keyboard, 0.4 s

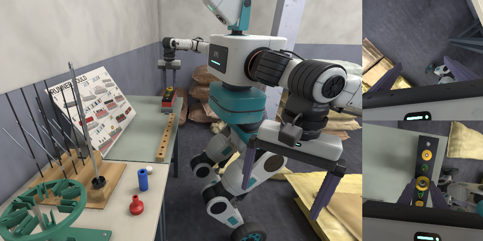R -67 337 1140, 0 100 0, 100 0 -9, 43. L 216 334 301, 0 100 0, -83 0 55, 128. Base. Camera 450, 0 44 90, 100 -1 0

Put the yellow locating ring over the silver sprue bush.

R> f15 x10
